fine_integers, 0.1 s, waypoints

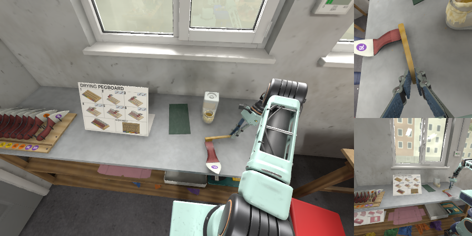R 529 -144 40, -28 44 -85, 96 17 -23, 13. Base. Head 6 49. Camera -2 143 762, 66 7 -75, 10 -99 0
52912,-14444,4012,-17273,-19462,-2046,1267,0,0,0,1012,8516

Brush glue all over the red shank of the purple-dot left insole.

52898,-14387,4178,-17327,-19582,-2456,897,0,-32,0,982,8502
